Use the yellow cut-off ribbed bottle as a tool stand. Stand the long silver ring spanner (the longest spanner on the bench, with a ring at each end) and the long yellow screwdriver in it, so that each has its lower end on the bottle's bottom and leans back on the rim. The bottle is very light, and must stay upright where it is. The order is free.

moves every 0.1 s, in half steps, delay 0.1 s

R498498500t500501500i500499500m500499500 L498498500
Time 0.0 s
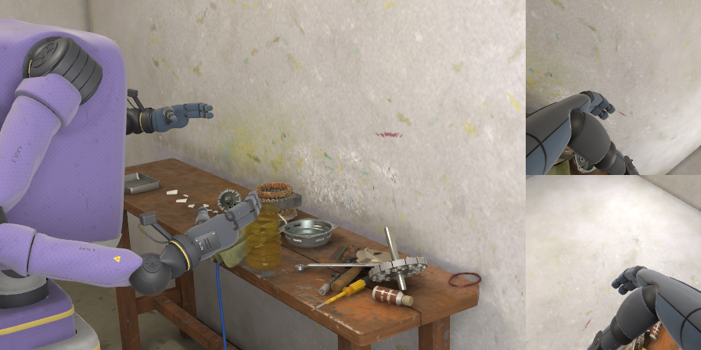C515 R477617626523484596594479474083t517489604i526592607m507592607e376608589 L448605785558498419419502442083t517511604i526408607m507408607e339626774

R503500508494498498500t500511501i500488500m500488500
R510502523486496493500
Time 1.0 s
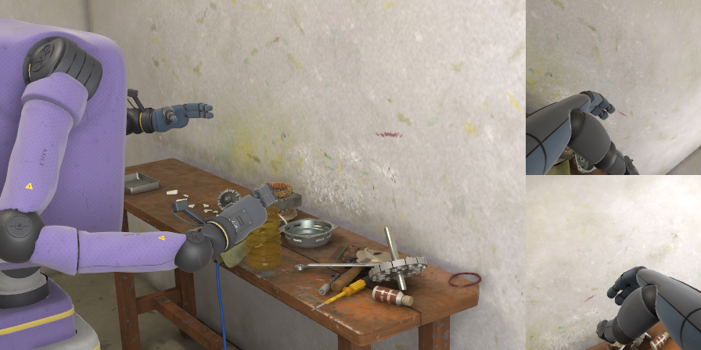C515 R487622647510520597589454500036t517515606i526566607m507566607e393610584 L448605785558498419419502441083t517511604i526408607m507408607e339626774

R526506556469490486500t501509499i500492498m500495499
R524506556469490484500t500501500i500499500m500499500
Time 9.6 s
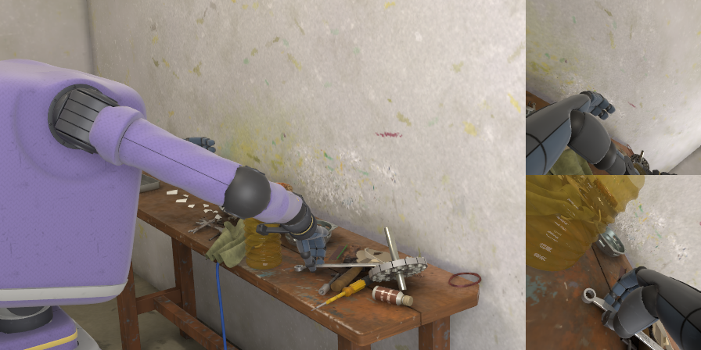C515 R517681712514599502542492590006t517528605i526550606m507550606e484609623 L447628785558498419419502442083t517511604i526408607m507408607e337649777

R498464500509500517500
R498452500510500523500
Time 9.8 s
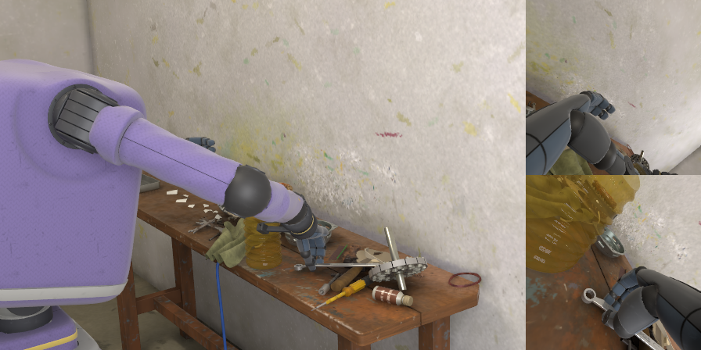C515 R517680712512599504542491590006t517528605i526550606m507550606e485608623 L447628785558498419419502442083t517511604i526408607m507408607e337649777

R500444498512500527500
R504440496516500531500
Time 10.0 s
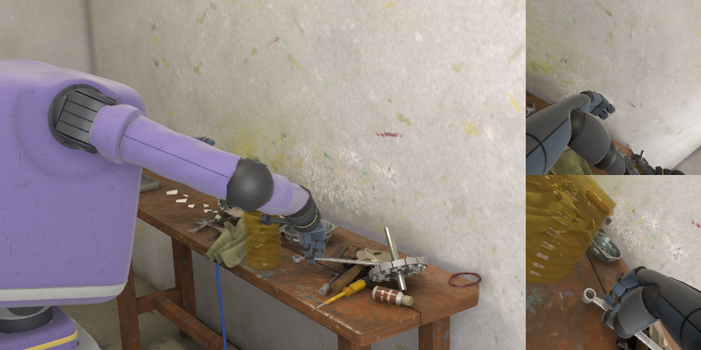C515 R517675712503600508543492590006t517528605i526550606m507550606e486604622 L447628785558498419419502442083t517511604i526408607m507408607e337649777

R508440495516500533500e503482490
R510438495516500533500
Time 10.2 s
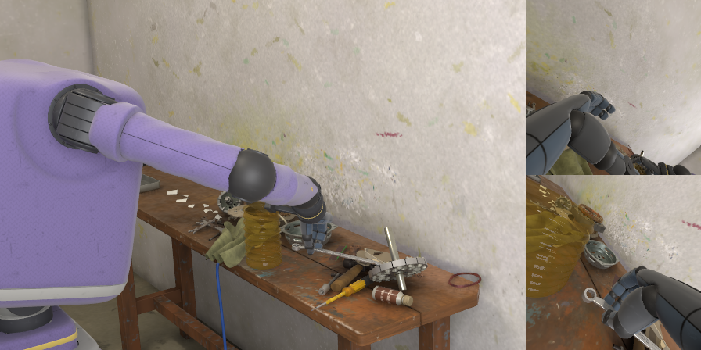C515 R518668711489598515544492589006t517528605i526550606m507550606e487599620 L447628785558498419419502442083t517511604i526408607m507408607e337649777

R511440493516500533500
R515442491516500533500
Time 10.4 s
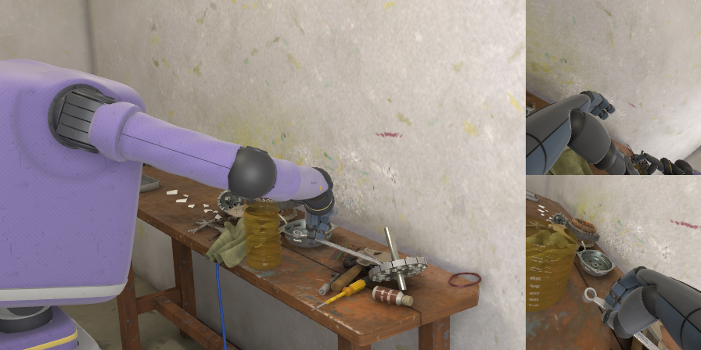C515 R518663711480596518545492589006t517528605i526550606m507550606e487599619 L447628785558498419419502442083t517511604i526408607m507408607e337649777

R517444489516500533500
R519446489518500533500
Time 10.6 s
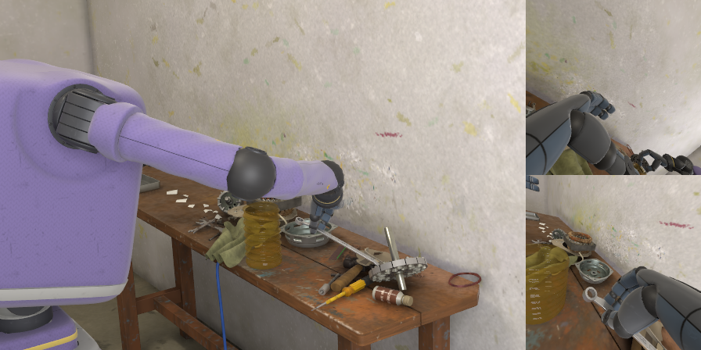C515 R520657710469592524546493588006t517528605i526550606m507550606e486599618 L447628785558498419419502442083t517511604i526408607m507408607e337649777

R519446489518500533500
R511444493516500531500
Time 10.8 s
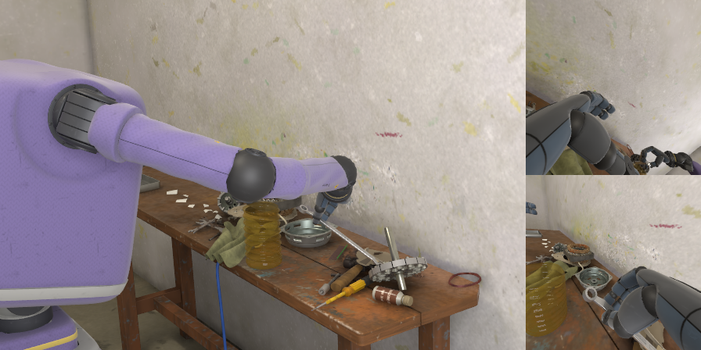C515 R522651710458586530547493588006t517528605i526550606m507550606e486600619 L447628785558498419419502442083t517511604i526408607m507408607e337649777

R498438500514500527500
R477434510510500523500
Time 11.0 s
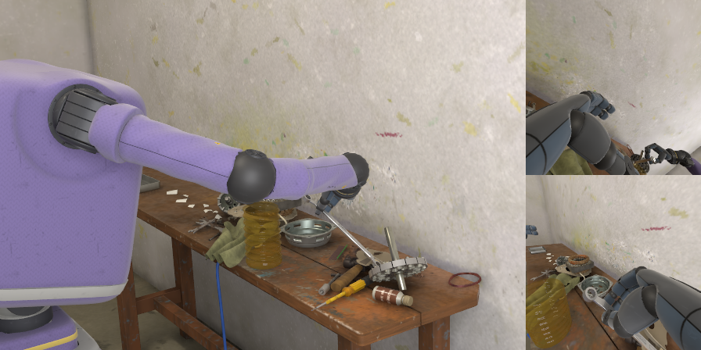C515 R523645709448578535548493588006t517528605i526550606m507550606e487601620 L448628785558499419419502442083t517511604i526408607m507408607e337649777

R461430519509500519500e503480490
R450428523507500517500
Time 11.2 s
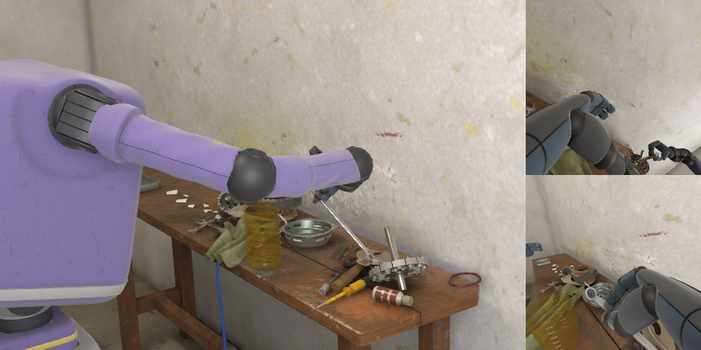C515 R521638710441571538549494587006t517528605i526550606m507550606e487600620 L448628785558499419419502442083t517511604i526408607m507408607e337649777

R446428524507500517500
R442424528509500517500
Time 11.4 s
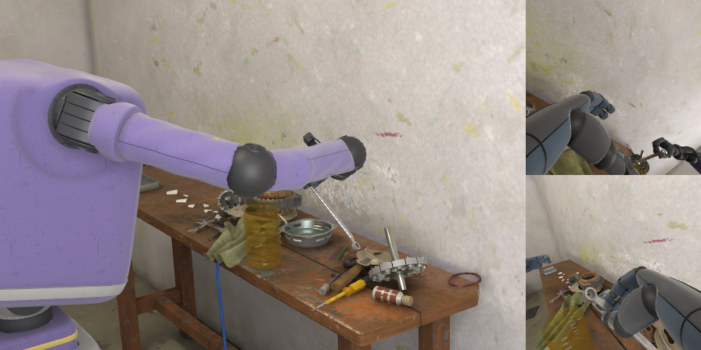C515 R516631712437566540549494587006t517528605i526550606m507550606e487597617 L447628785558499419419502442083t517511604i526408607m507408607e337649777

R438422530509500519500
R436418532509500519500
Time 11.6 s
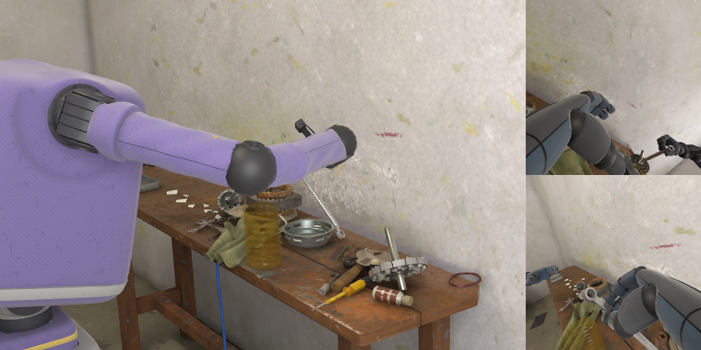C515 R510623716433561542549495587006t517528605i526550606m507550606e487596616 L447628785558498419419502442083t517511604i526408607m507408607e337649777

R436420532509500519500e506478500
R431428533509500519500
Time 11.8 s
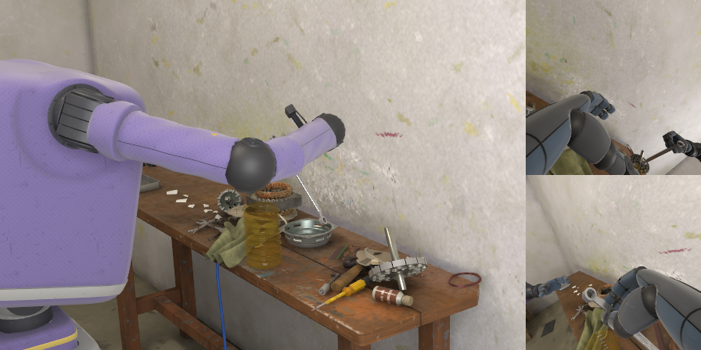C515 R503615719429555544550496587006t517528605i526550606m507550606e487594615 L447628785558498419419502442083t517511604i526408607m507408607e337649777

R427438535511500521500
R423452539510500523500
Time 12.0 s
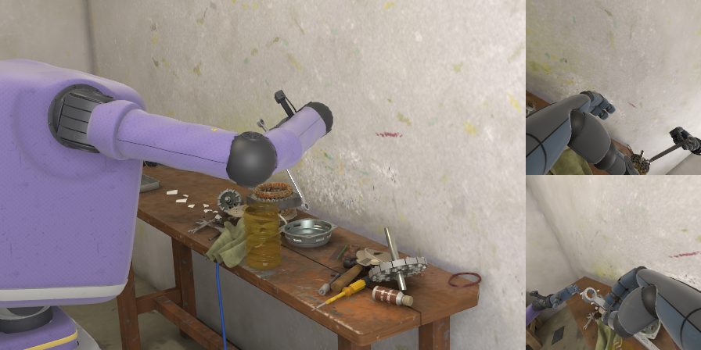C515 R496607723425548546550497586006t517528605i526550606m507550606e487591615 L447628785558498419419502442083t517511604i526408607m507408607e337649777

R425466539510500523500
R436478532509500521500
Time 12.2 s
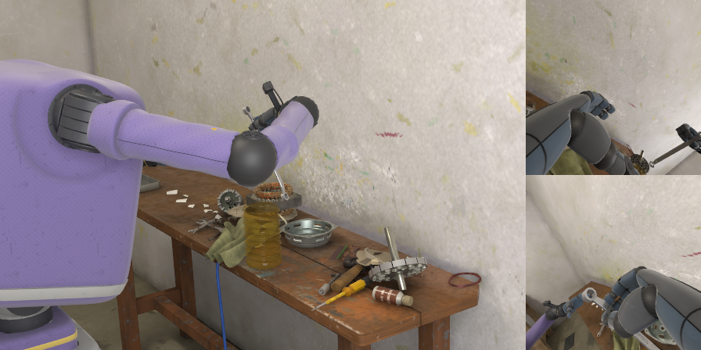C515 R488601727421540547551497586006t517528605i526550606m507550606e488592616 L447628785558498419419502442083t517511604i526408607m507408607e337649777

R450482523507500515500
R473488512503500508500
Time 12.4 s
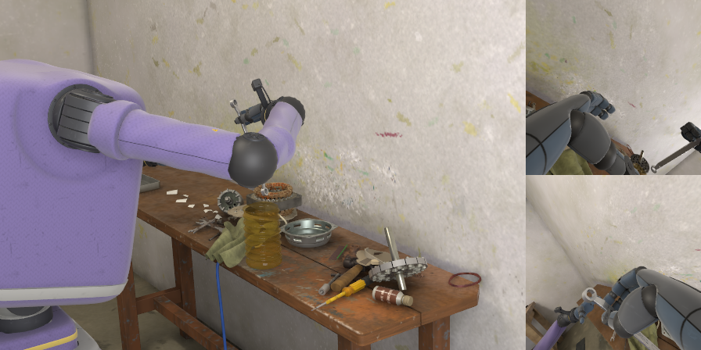C515 R481599731419532548551499586006t517528605i526550606m507550606e488593617 L447628785558498419419502442083t517511604i526408607m507408607e337649777

hold
hold
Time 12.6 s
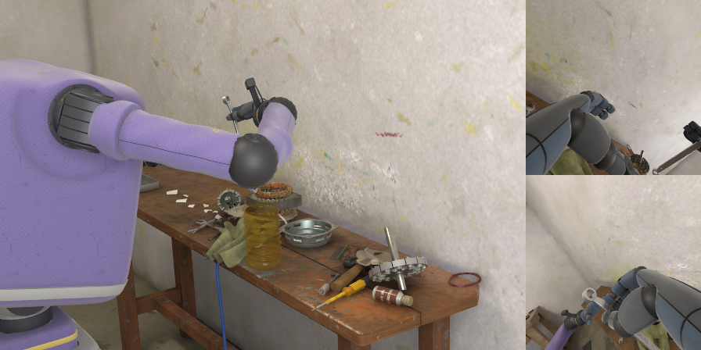C515 R478597732417528549551499586006t517528605i526550606m507550606e488593618 L447628785558498419419502442083t517511604i526408607m507408607e337649777

R498498498
R498502498
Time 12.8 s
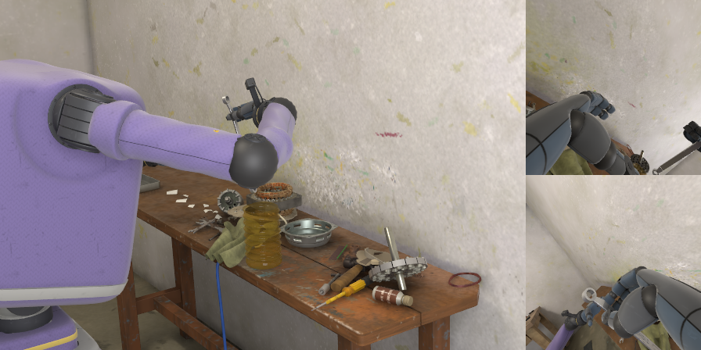C515 R478597732417528549551500586006t517528605i526550606m507550606e488593618 L447628785558498419419502442083t517511604i526408607m507408607e337649777

R504522498502500500500
R508546497e494528504
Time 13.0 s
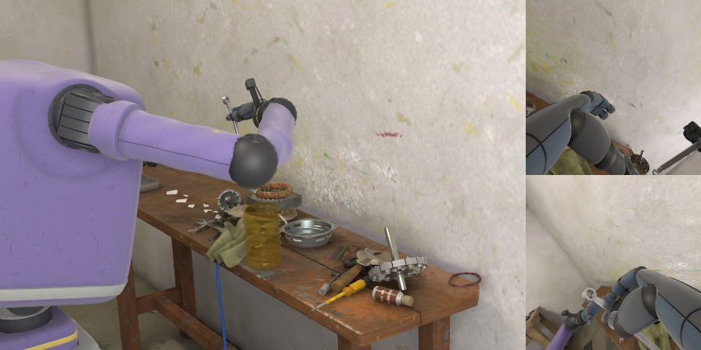C515 R478598732417528549551499586006t517528605i526550606m507550606e488594618 L447628785558498419419502442083t517511604i526408607m507408607e337649777

R508558495502500500500e492532501
R507554492
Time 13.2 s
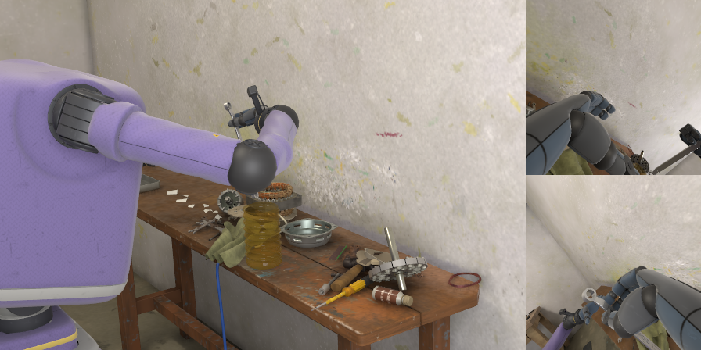C515 R479603732417527549551499586006t517528605i526550606m507550606e487597618 L447628785558498419419502442083t517511604i526408607m507408607e337649777

R507554492
R507554490
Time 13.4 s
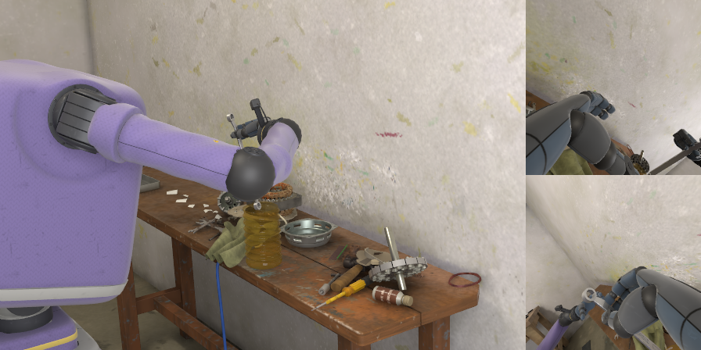C515 R480609731417527549551498586006t517528605i526550606m507550606e486600618 L447628785558498419419502442083t517511604i526408607m507408607e337649777

R505554490
R505552490
